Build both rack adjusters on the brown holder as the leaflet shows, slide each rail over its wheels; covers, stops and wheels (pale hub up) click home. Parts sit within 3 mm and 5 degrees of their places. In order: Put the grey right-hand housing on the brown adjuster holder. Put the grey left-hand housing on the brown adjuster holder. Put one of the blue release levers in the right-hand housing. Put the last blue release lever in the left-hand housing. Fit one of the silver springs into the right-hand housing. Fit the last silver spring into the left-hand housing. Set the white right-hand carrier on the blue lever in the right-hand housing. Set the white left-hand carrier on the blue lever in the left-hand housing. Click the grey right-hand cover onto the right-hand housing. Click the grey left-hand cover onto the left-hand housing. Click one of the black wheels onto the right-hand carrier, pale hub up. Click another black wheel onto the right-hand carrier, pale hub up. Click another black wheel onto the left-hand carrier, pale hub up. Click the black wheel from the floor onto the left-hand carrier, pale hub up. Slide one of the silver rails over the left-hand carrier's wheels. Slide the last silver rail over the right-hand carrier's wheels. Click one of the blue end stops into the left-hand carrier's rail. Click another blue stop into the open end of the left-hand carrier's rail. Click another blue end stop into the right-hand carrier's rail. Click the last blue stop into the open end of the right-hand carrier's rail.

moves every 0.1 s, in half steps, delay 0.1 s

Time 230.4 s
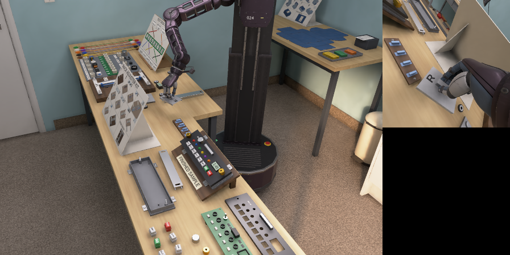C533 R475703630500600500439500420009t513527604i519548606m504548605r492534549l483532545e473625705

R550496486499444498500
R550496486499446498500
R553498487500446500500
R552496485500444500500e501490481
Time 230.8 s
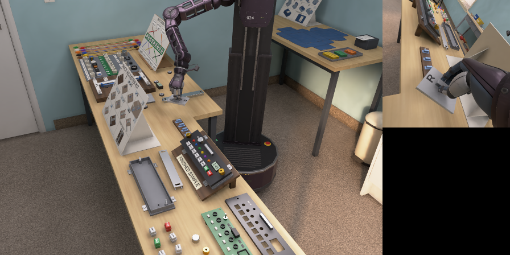C533 R483702627500600500471500404009t513527604i519548606m504548605r492534549l483532545e473624705

R553496487500444500500e501486475
R553498487502444499500
R551498488502444499500
R550496486499444498500
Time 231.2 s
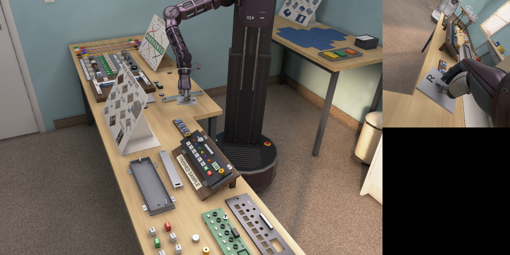C533 R494702624500600501511501401009t513527604i519548606m504548605r492534549l483532545e473621700

R550496486500444500500
R551496488500444500500
R551496488500446500500
R549496488500450500500
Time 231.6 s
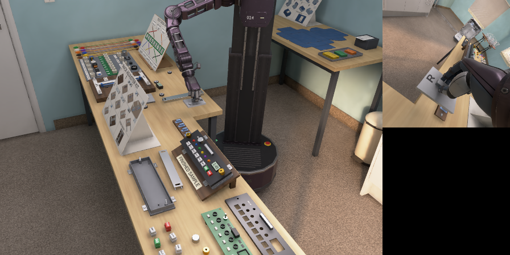C533 R504702621500600501549501413009t513527604i519548606m504548605r492534549l483532545e475619692

R545498491500454500500
R538498494500462500500
R528498494500472500500
R518496497500480500500
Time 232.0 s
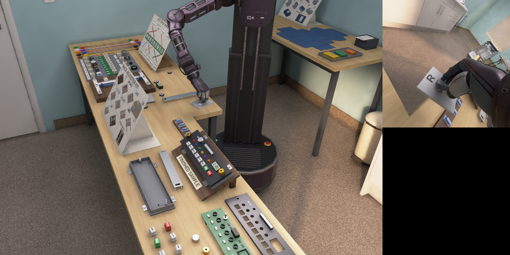C533 R514701619500600501576501435009t513527604i519548606m504548605r492534549l483532545e479623686

R510498499
hold
R502498501500500500500
R502498501
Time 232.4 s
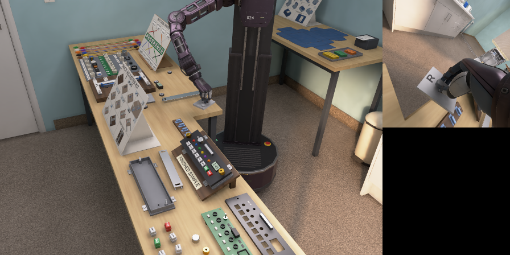C533 R515701618500600501580501440009t513527604i519548606m504548605r492534549l483532545e480624685

hold
B498496496
B496488488
B493478480
B490470472
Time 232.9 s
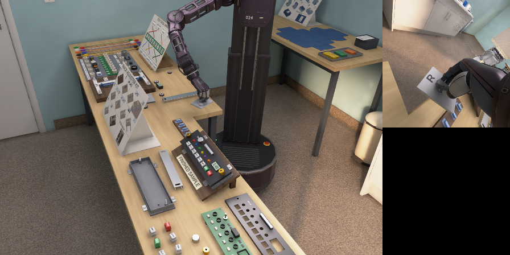C533 R510701621500600501579501439009t513527604i519548606m504548605r492534549l483532545e477624688

B486463465
B484457459
B481451453
B480447449
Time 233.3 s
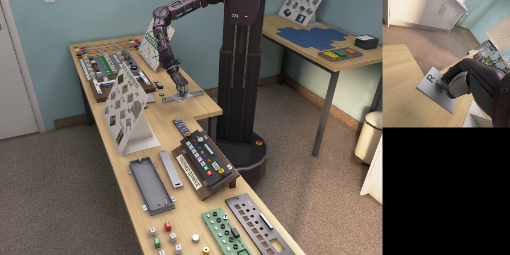C533 R482701639500600501572501430009t513527604i519548606m504548605r492534549l483532545e459624706

B478444446
B478443446
B478443446
B479445447
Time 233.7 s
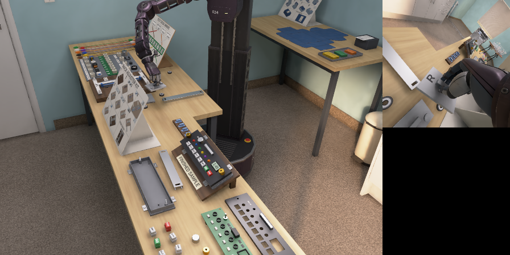C533 R441701674500600501558500418009t513527604i519548606m504548605r492534549l483532545e429624748

B480448449
B481451453
B483455457
B486461463
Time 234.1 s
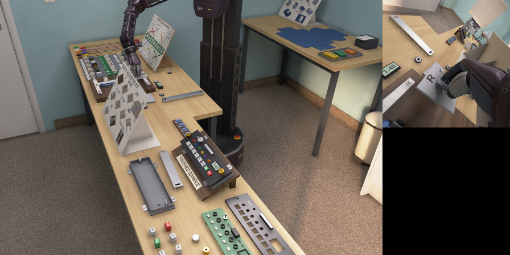C533 R415701706501600501546500411009t513527604i519548606m504548605r492534549l483532545e413624782

B489469470
B492477478
B495486486
B498494494
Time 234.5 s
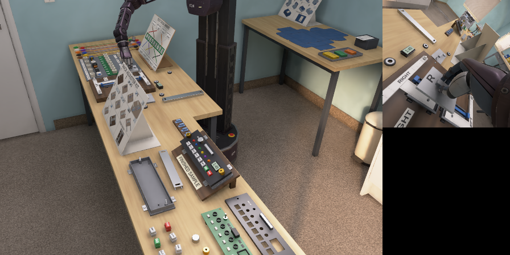C533 R404701723501600501539500408009t513527604i519548606m504548605r492534549l483532545e407624797

hold
hold
hold
hold
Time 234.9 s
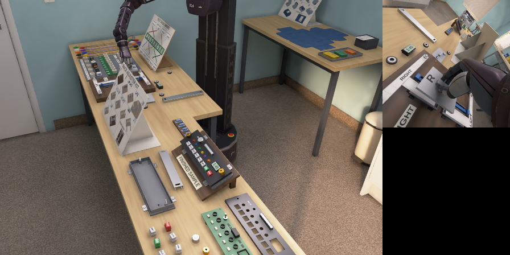C533 R403701724500600501539501408009t513527604i519548606m504548605r492534549l483532545e406624799

R501512504
R501526502
R501538502
R501540502
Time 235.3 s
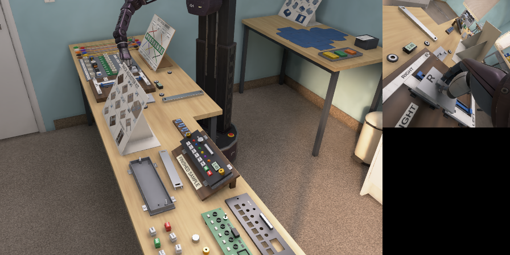C533 R403706724501600501539501408009t513527604i519548606m504548605r492534549l483532545e408627798

R501536504
R501524504
R501512502
R502504499
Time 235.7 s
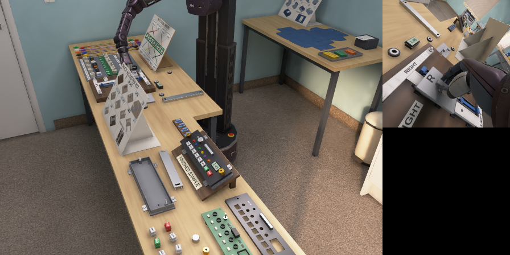C533 R403712725501600501539500408009t513527604i519548606m504548605r492534549l483532545e409631797

R502500499
hold
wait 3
R503506495497496497500
R504514491493494491500
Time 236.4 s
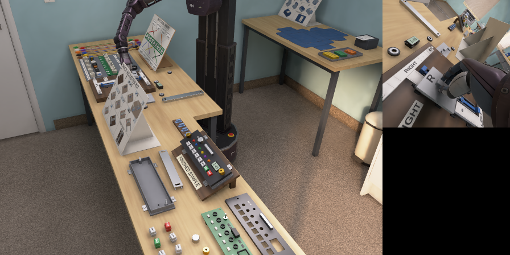C533 R403712725501600501539500408009t513527604i519548606m504548605r492534549l483532545e410632796

R506516492494494493500
R503512497
hold
hold
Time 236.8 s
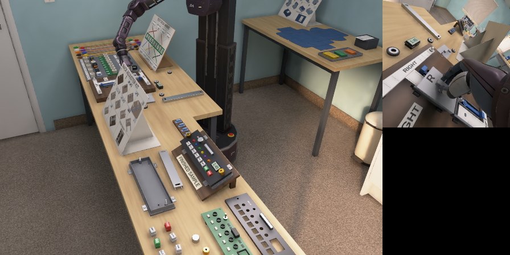C533 R403715724504600497542496409009t513527604i519549606m504548605r492534549l483532545e411636795

hold
R502502499
R502506499
R502508499
R504508501
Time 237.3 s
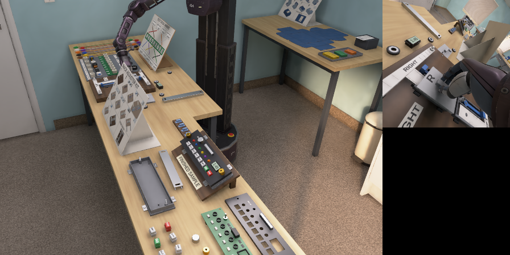C533 R403716724504600497542496409009t513527604i519549606m504548605r492534549l483532545e412636794

R504510501
R502512499
R502516499
R502500499500500500500
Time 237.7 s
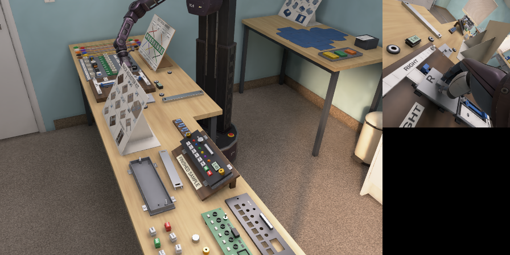C533 R403717724504600497542495409008t513527604i519548606m504548605r492534549l483532545e412637794

hold
hold
hold
hold
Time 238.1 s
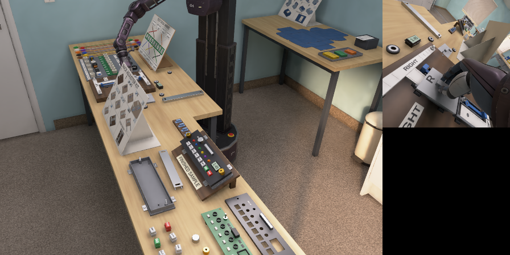C533 R403717723504600497542495409009t513527604i519548606m504548605r492534549l483532545e412637794

hold
R502498501
R502494501
R502490499
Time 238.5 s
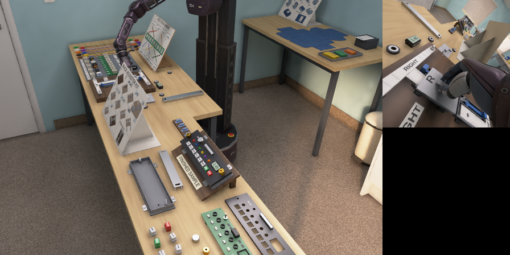C533 R403717724504600497542495409009t513527604i519548606m504548605r492534549l483532545e412637795

R502488499
R502488499
hold
R502496499
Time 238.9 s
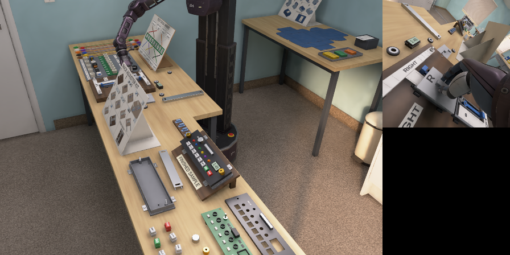C533 R403715724504600497542495409009t513527604i519548606m504548605r492534549l483532545e411635795

hold
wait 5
R502500501501500498500
R502504501
R502508499501500498500
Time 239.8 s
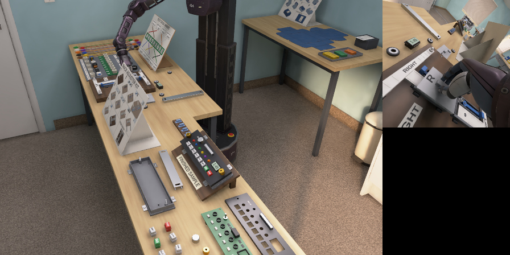C533 R403715724505600497542495409009t513527604i519548606m504548605r492534549l483532545e411636795

R502510499
R502508499
R502508499
R502510499
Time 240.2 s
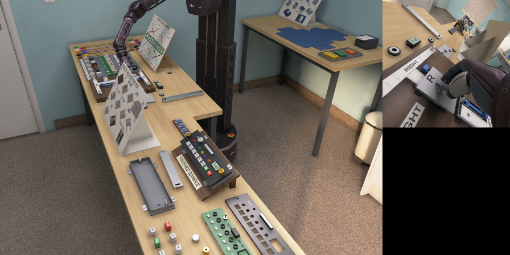C533 R403717724506600498542495409009t513527604i519548606m504548605r492534549l483532545e413637793

R502510499
R502510501
R502514501
R502516501
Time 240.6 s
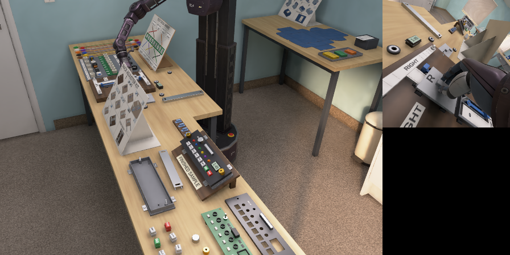C533 R403718724506600497542495409008t513527604i519548606m504548605r492534549l483532545e413638793

R499500498
R502500499
hold
hold
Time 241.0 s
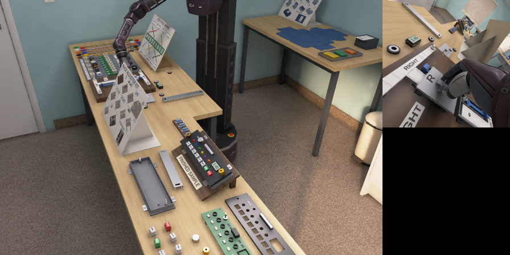C533 R403718723506600498542495409008t513527604i519548606m504548605r492534549l483532545e413638793

hold
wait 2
R504506501
R504510501
R504514501
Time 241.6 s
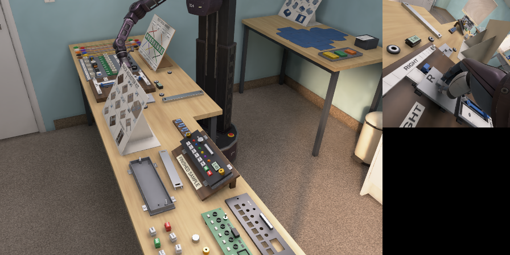C533 R403718724506600498542495409008t513527604i519548606m504548605r492534549l483532545e413638793

R504516501
R502520501
R502524501
R504526501
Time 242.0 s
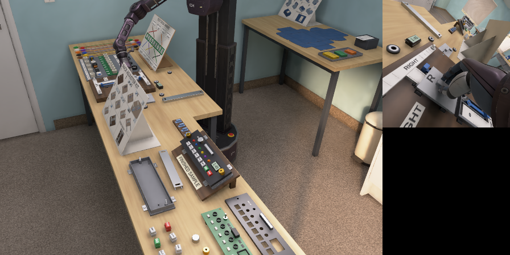C533 R403718724506600497542495409008t513527604i519548606m504548605r492534549l483532545e414639792

R502530501
R502534501
R499502496t501514495i499490496
hold
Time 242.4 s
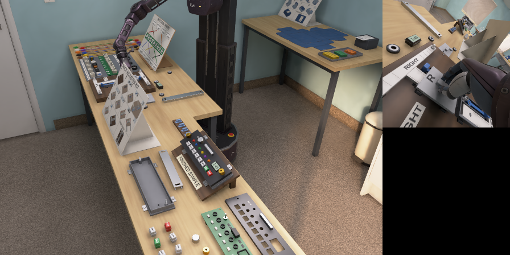C533 R403718724506600497542495409008t513527604i519548606m504548605r492534549l483532545e414639792

hold
hold
hold
hold
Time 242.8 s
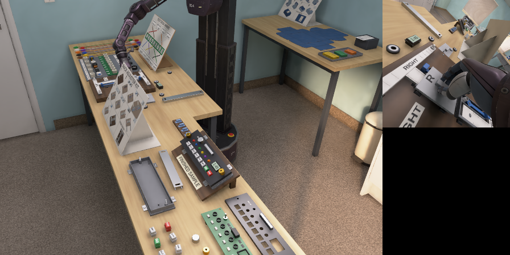C533 R403718723506600498542495409009t514525604i520547605m504547605r492534549l483532545e413639792

R498504499t500510497i499495498m500495497
Rt500502500i500499500m500499500
Rt500498500i500502500m500502500
Rt500496500i500504500m500504500
Rt499495500i500508500m500507500r500500501l500500501
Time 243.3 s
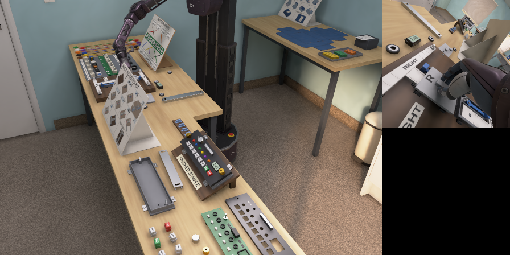C533 R403718723506600498542495409012t515524604i520549606m505548605r492534549l483532545e414639792

Rt498494500m500507500r500500502
Rt497493501r500501504l500501503
Rt496493501r500500503
R501500502r500500503l500500502
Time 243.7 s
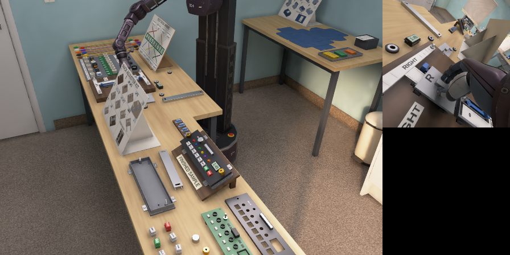C533 R403719723506600498542495409021t515522603i520556606m505556605r492534552l482532547e414639792

R501496502t496493502m501500501l500500502
R501488502t496494501r500500502
R502474499
R504464499t501504500
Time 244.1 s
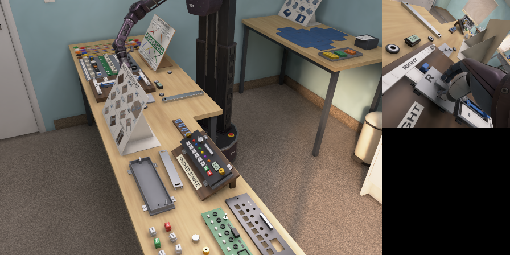C533 R402718723506600498542496409027t511516605i520556606m505556606r492534554l482533550e413638793

R502460499t502506500
R502464499t502506500
R502472501
R502480501
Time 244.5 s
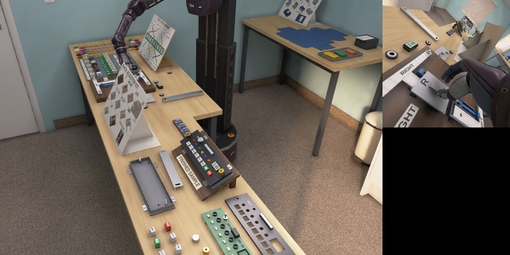C533 R402710723506600498542496409023t512521605i520556606m506556606r492534555l482533550e411634796

R502490499
hold
hold
hold
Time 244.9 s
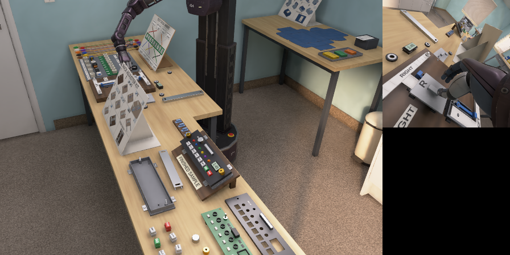C533 R402708723506600498542495409021t512522605i520556606m506556606r492534555l482533550e410632797

hold
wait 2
R508496492498510501500t500498500i500502500m500503500
R514494482500520500500
R521496471501530502500e492480494
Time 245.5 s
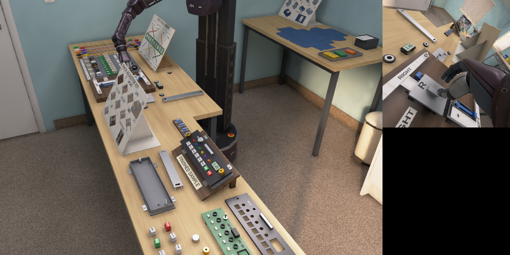C533 R403708722506600497538495408023t512521605i520557606m506557606r492534555l482533550e410632797

R527498463503540503500e489474482
R529498463501542502500e490476478
R532498464500538500500e494486479
R532498466500536500500e504510486
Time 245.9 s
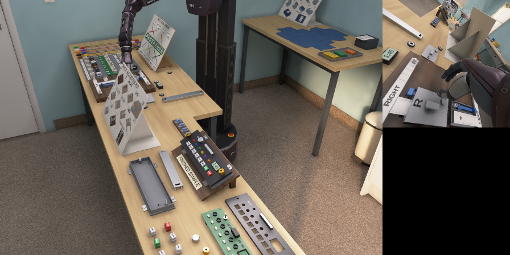C533 R409707714504600497509497400026t512520605i520558606m506559606r492534555l482533550e408627793

R534498459500544500500
R535500453501552502500
R534498449501554502500
R534498449501556502500
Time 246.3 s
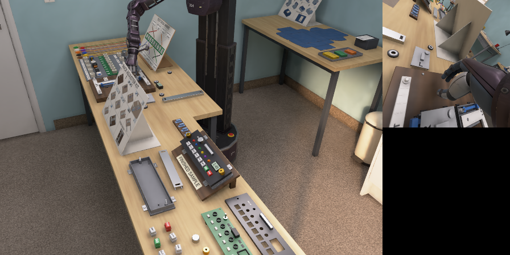C533 R415707706503600497480497402026t512520605i520558606m506559606r492534555l482533550e411635791

R534498451503556503500
R536500450503556503500
R536500450502554501500e546538435
R536500450502554501500e544524426
